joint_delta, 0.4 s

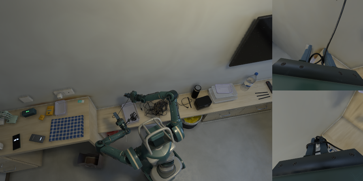R joints 134 19 -147 103 165 24 91, 618 -38 408, 79 53 -29, -47 23 -85, 14. L joints 81 38 -114 119 -42 -100 38, 526 149 354, 93 8 37, 38 -27 -89, 39. Torso joints 152. Base. Camera -240 236 1998, 46 -21 -86, -52 -85 -7

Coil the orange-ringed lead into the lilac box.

R501502500499498497499486 L500500500501502499500503 B500500500
